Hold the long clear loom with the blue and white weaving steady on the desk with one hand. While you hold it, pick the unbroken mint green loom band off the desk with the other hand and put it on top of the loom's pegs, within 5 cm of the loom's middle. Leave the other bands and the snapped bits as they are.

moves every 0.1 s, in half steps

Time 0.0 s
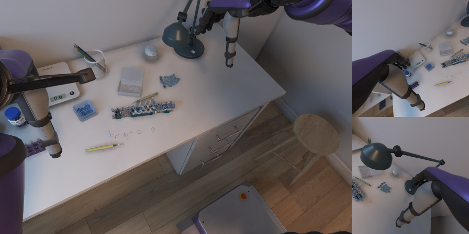C557 R551635425500600500451500587168t526482716i537682718m507683719r478684713l451681680e684593419 L429623326500600500549500413168t526518716i537318718m507317719r478316713l451319680e450627204

R502498498 L502498498
Li499500500m500503500
Li496500500m500534497r500518502l500504502
Li493500499m501577474r501572489l503539511
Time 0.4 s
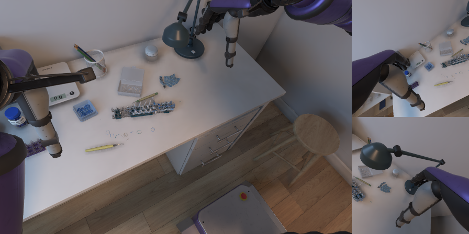C557 R551635425500600500451500587168t526482716i537682718m507683719r478684713l451681680e684593419 L429623327500600500549500413163t526518716i534318718m507341718r478329714l451323682e450627204

Li492500499m503593433r503602448l510593492
Li494499499m503564426r504584408l513604443
Lm503525449r503536421l509564421
Li499500500m501506481r501506460l502516440
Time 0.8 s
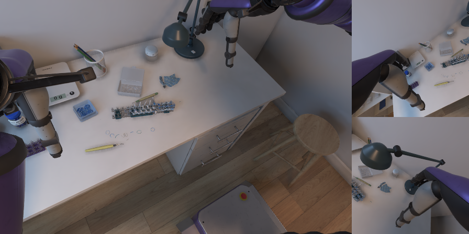C557 R551635425500600500451500587168t526482716i537682718m507683719r478684713l451681680e684593419 L429623326500600500550500413122t526519716i527317717m511423639r482430621l463435620e450627204

Lm500501489l500499478
Lr501500497l501500496
Ll501500497
Ri499500500m500495500 Ll501499497
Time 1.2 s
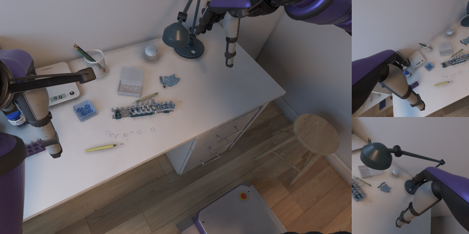C557 R551635425500600500451500587168t526482716i537682718m507683719r478684713l451681680e684593419 L429623327500600500549500413122t526519716i527317717m510424630r483430616l463434608e450627204

Ri496500500m500466495r500478502l501494503
Ri493500499m501418469r500432488l504453512 Ll501499498
Ri492500499m503406428r503395442l511404488 Ll500499498
Ri494501499m504438423r505416413l512399437
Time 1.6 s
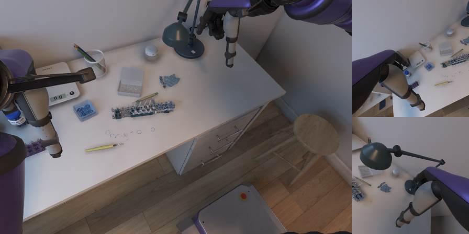C557 R551635425500600500451500587126t526481716i529682717m509585664r480586675l459599681e684593419 L429623327500600500549500413122t526519716i527317717m510424630r483430616l463432605e450627204

Rm503479448r503464423l507443420
Ri499500500m501498483
Rm500499494r500501489l499503478
Rr501500496l500502493
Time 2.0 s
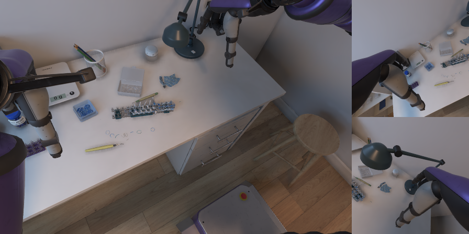C557 R551635425500600500451500587122t526481716i527683717m511576631r482570618l462568607e684593419 L429623327500600500549500413122t526519716i527317717m510424630r483430616l463432605e450627204

Rt500502501i500491502l501501495 Lt500498501i500509502
R497504492500502504500t500511501i500482502 L508508501500504500500t500490501i500518502
R491512487497504508500t500513501i500483501 L518520506502510498500t500487501i500517501
R484522480495506512500t500513501i500488500 L527536513502514496500t500487501i500512500
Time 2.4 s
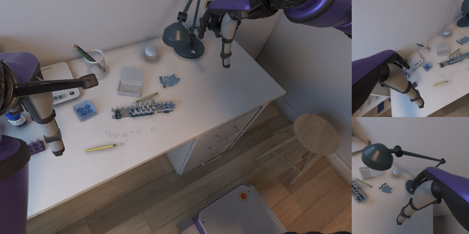C557 R549637423496600499453499588102t526492717i527664719m511576630r483570615l463568605e684595418 L431626328500600500545500411102t526509717i527337719m510424630r483430616l463432605e450628203

R478528476495508514500i500488500 L532546519502516496500i500512500
R473536467494510516500i500487500 L540556524501518494500i500513500
R468540463494510518500t500504498i500487500 L546562525503520494500t500496498i500513500
R466544460494510520500t500510500i500487500 L548564527505520494500t500490500i500513500
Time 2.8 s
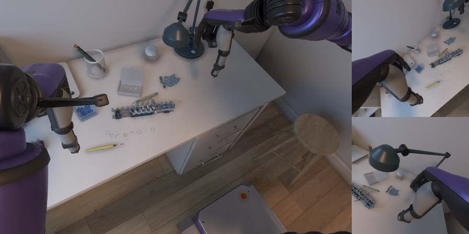C557 R542645416484599494459499591085t527500718i527648719m511576630r483570615l463568605e683605416 L440639333504600500531499405086t527500718i527353719m510424630r483430616l463432605e454635203

R466546460494510520500t500512500i500487500e494556481 L548564527505522494500t500488500i500513500
R468546461492510519500t500512500i500488500 L546564527503524492500t500488500i500512500
R466546460492510519500t500511500i500495500 L546564527503524492500t500489500i500512496
R464546460492510519500t500511500i500495500 L548566527505524492500t500489500i500512490
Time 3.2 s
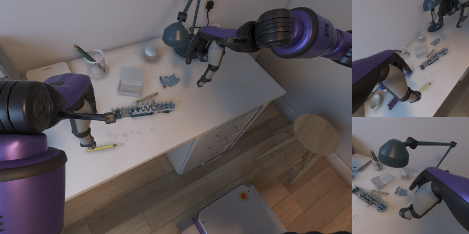C557 R533655408470595491467499594064t527516718i527635719m511576630r483570615l463568605e682616411 L450653340509600499513498401062t527485718i527370717m510424630r483430616l463432605e458642204

R464546460494510520500t500511500 L548564527507524493500t500489500i501512483
R466544460494510520500t500511500e493556471 L548564527505524492500t500489500i502511484e531542533
R466546460494510518500t500511500e491554469 L547564529505522494500t500489500i502510490
R466546460494508516500t500503500i500494500m500500499r499501499l500500499e487552469 L547562529505522494500t500489495i501510496
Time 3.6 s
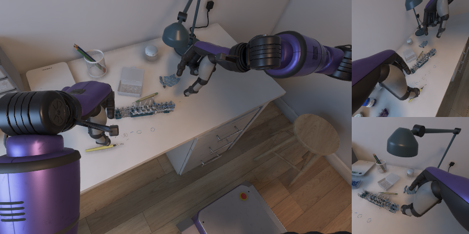C557 R524665400457590489474500597048t527529718i527632719m511576630r483570615l463568605e680628405 L461667347514599499494500400040t527471718i529384699m510424630r483430616l463432605e464650208

R468546461495508514500i499500500m500501500r499500500l500500499e485550468 L547562529505522494500t500488490
R469540467497506510500t500503500i500497500e483540470 L547556529505520492500t501488486i500506499
R471536469499502506500t500504500i500503500m500500501r500500501l501500500e478528474 L546550527505520494500t502488483i501505500
R477530474i500502500 L538542522504518496500t502490488i500504500
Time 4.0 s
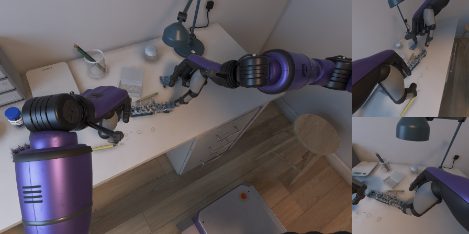C557 R517674393451587489477500597046t527532718i527631719m511576630r482570615l463568604e676636399 L471680353518598498477502403019t528453699i530391698m510424630r483430616l463432605e468655213

R480526476 L534536519504516496500t501493494
R484520482 L526526517505514494500t501495498
R487516487 L521520512504512496500t500495499i500501499
R493508491 L511510507502506498500t500495500i501501500
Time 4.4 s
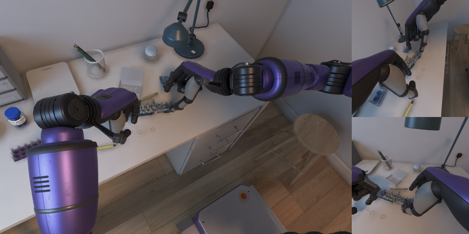C557 R514678389451587489477500597046t527532718i527632719m511576630r483570616l463568604e673639396 L476686356521598497467505406013t529447695i530392698m511424630r483430616l463432605e471658218

L506502501t500496500i501501499
Lt500495499i501504498m499500498r500500498l501499498
Lt500501500i500501500m499500500r499500500l501500500
Lt500499499i500503499m500500498r500500498l500500498
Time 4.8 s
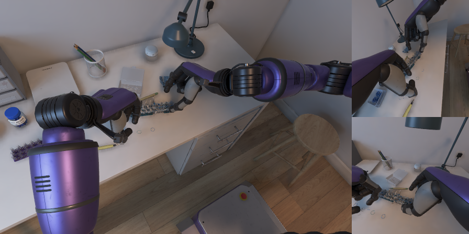C557 R514678389451587489477500597046t527532718i527632719m511576630r483570616l463568604e673639396 L476686356521598498467505406009t529443695i531393698m510424629r483430615l463432604e471658218

Lt500501501i500499501m500499502r500500501l500500501
R502498496
R503496494 L500496496
hold
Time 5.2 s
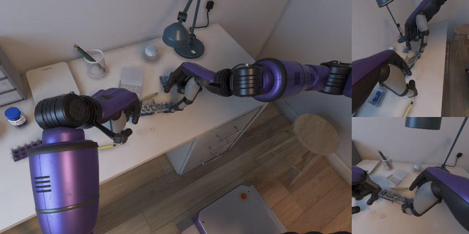C557 R514678389451587489477500597046t527532718i527632719m511576630r483570616l463568604e673639396 L476686356521598498467505406009t529443696i531392698m510424630r483430615l463432605e471658218

hold
hold
R502514500t500506500i500495500 L512504501
R502528500e505508494 L524512504
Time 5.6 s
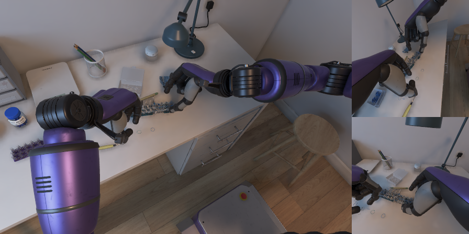C557 R514680389452587489477500597042t527535718i527630719m511576630r483570616l463568604e673640395 L478687356521598498467505406009t529443696i531392698m510424630r483430615l463432605e471658218

R502538498t499506500e507512493 L530518505
R502536498t499506500i499495500e505516492 L528520505
R504530498t500506500e503516492 L520522502
R502520498t500507500i499495500e501510492 L512524501
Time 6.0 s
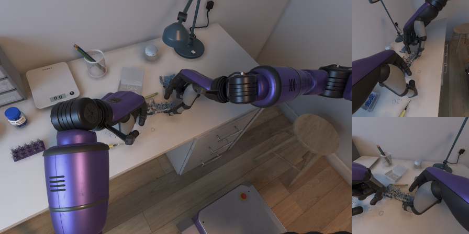C557 R514688389451587489477500597032t526542718i526625720m511576630r483570616l463568604e675643394 L483692358521598497467504406009t529443696i531392698m510424630r483430615l463432605e474661218

R500508498t500507500i500495500 L506520501
Rt500507500i500494500 L502518496
Rt500506500i500494500 L500516496
Rt500505500i500494500 L500510498
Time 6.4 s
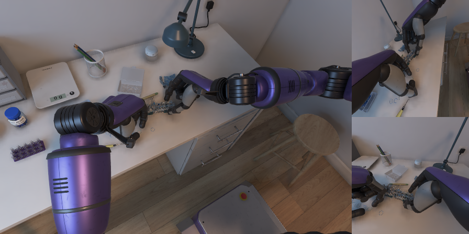C557 R514689389451587489477500597021t526550718i527619720m511576630r483570616l463568604e675643394 L483696358521598498467505406009t529443696i531392698m510424630r483430615l463432605e476662217

Rt500505500i500494500 L500504500
Rt500505500i500494500
Rt500505500i500493500
Rt500506499i500492499
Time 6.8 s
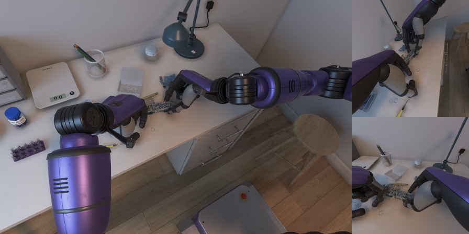C557 R514688389451587489477500597017t526553719i527615721m511576630r483570616l463568604e675643394 L483696358521598498467505406009t530443696i531392698m510424630r483430615l463432605e476662217

Rt500504499i500494499 Lt499500500
Rt501509498i501491498m500500498r500500498l500500498
Rt501512497i501487497m500499494r500500495l501500495 Lt499497500i500503500
Rt501513497i501486497r500500495l501501495 Lt499495501i500505500
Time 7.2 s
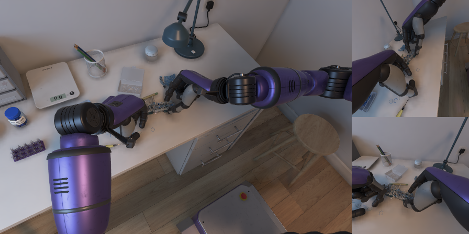C557 R514688389451587489477500597016t526552719i526614720m511575626r483570612l463568601e675643394 L483696358521598498467505406007t530442695i531393698m510424630r483430615l463432605e476662217

Rm500500494r500500495l501501496 Li500505500
Rm500500494r500501495l501501496 Lt500497500i500506499
Rt501514497m500500494r500501495l501501496 Lt500498500i500506500m501500500
Rm500500495r500501495l501501496 Lt500498500i500505500
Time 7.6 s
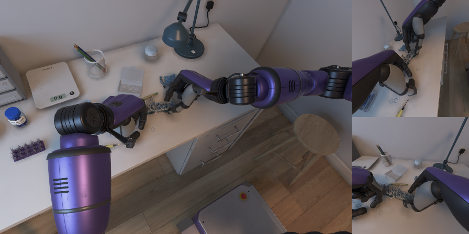C557 R514688389451586489477500597017t526552719i526614721m511576620r483571606l463570596e675643394 L483696358521598498467505406001t530438695i532399698m510424630r483430615l463432605e476662217

Rm500500495r500501495l500501496 L502500498t500498500i500505500
Rm500500495r499501495l500501496 Lt500497500i500505500
Rm500501495r499501496l500501496 Lt500496500i500505500
Rm500501496r499502497l500501497 Lt500496500i500505500
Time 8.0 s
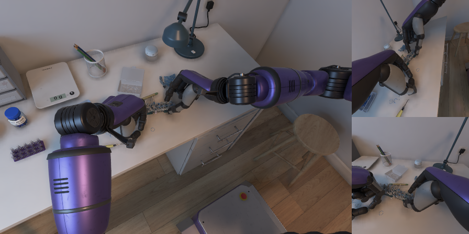C557 R514688389451586489477500597017t526552719i526614721m512576612r483571600l462572590e675643394 L483696358521598498467505406000t530434696i532405698m511424630r483430615l463432605e476662217

Rm500502497l500502498 Lt499496500i500505500
Rm500502498r500503498 Lt500496500i501505499
Lt500496500i501505499
Rr499502499 Lt500495500
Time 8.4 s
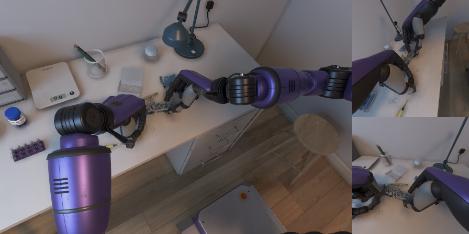C557 R514688389451586489477500597018t526552719i526614721m512579610r483574598l462574589e675643394 L483696358521598498467505406000t529431696i533409698m511424630r483430615l463432605e476662217

hold
Lt500495500i500503499
Lt500494499
hold
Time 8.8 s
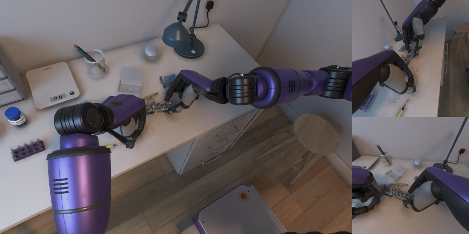C557 R514688389451587489477500597018t526552719i526614721m512579610r482575598l461574589e675643394 L483696358521598498467505406000t529430697i532409699m511424630r483430615l463432605e476662217

Lt500493499
Lt501496498i501504498m500500499r500500499l501500499
Lt501493496i501508496m500500495r500499495l501500496
Lt501489495i502511494m500501494r500500495l501499495
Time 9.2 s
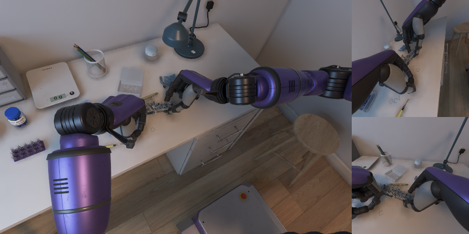C557 R514688389451586489477500597018t526552719i526614721m512579610r482575598l461574589e675643394 L483696358521598498467505406000t529429696i532409699m511424627r483429612l463431602e476662217

Lm500500494r500500495l501499495
L500494498m500500494r500500495l501499496
L502488498t502490496m500500494r500499495l501499496
L502480498t502491496i502509495m500500495r500499495l501499496
